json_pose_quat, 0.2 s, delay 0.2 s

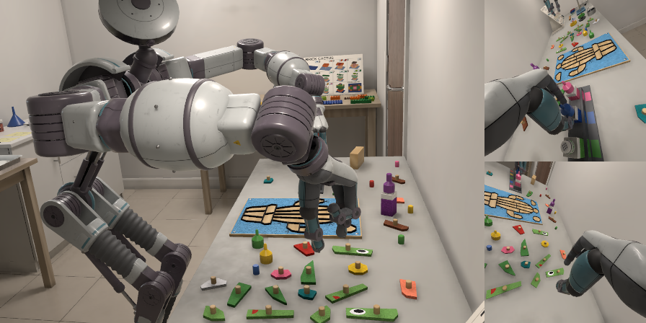R 743 -675 193, 0 0 -100, 62 78 0, 25, tips 21 26 154, 23 89 155, 9 54 93. L 675 130 99, 0 0 -100, -34 94 0, 20, tips 22 -30 153, 23 -86 155, 9 -55 92. Base. Camera 766 -1417 557, -21 93 -29, 98 20 -8
{"right": {"position": [0.743, -0.675, 0.193], "rotation": [0.001, 0.330, 0.944, 0.002], "gripper": 0.025, "thumb": [0.021, 0.026, 0.154], "index": [0.023, 0.089, 0.155], "middle": [0.009, 0.054, 0.093]}, "left": {"position": [0.675, 0.130, 0.099], "rotation": [0.002, 0.174, -0.985, -0.001], "gripper": 0.020, "thumb": [0.022, -0.030, 0.153], "index": [0.023, -0.086, 0.155], "middle": [0.009, -0.055, 0.092]}, "base": [0.000, 0.000, 0.000]}

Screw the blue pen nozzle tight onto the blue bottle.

{"right": {"thumb": [0.021, 0.026, 0.153]}, "left": {"position": [0.674, 0.131, 0.099], "rotation": [-0.003, 0.397, -0.918, 0.000]}}
